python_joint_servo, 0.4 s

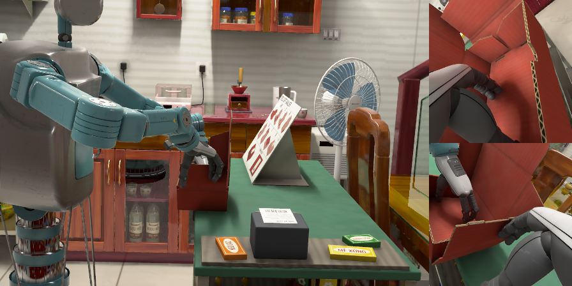R joints 85 51 -89 118 64 -42 40, 467 -87 109, -9 26 -96, 78 62 9, 80, tips 16 -1 125, 21 94 125, 4 94 125. L joints 54 44 -64 110 53 -55 -1, 481 119 16, 11 5 -99, -51 86 -1, 90, tips 15 6 124, 21 -99 125, 4 -99 125. Torso joints 266. Base. Camera 565 -1669 510, -4 98 -19, 100 4 4
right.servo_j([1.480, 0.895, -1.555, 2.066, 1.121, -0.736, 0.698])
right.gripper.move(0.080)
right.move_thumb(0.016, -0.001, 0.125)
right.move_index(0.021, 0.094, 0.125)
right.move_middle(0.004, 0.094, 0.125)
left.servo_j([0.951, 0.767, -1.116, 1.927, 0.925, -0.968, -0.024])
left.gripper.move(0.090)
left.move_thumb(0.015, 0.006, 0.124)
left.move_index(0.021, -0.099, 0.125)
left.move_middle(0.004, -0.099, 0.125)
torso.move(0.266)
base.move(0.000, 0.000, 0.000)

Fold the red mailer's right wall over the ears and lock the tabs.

right.servo_j([1.535, 0.866, -1.585, 1.993, 1.331, -0.713, 0.336])
right.move_thumb(0.015, 0.000, 0.125)
right.move_index(0.021, 0.094, 0.126)
right.move_middle(0.004, 0.093, 0.125)
left.servo_j([0.934, 0.765, -1.126, 1.908, 0.922, -0.947, -0.035])
left.gripper.move(0.076)
left.move_thumb(0.019, -0.003, 0.126)
left.move_index(0.022, -0.098, 0.125)
left.move_middle(0.005, -0.099, 0.126)
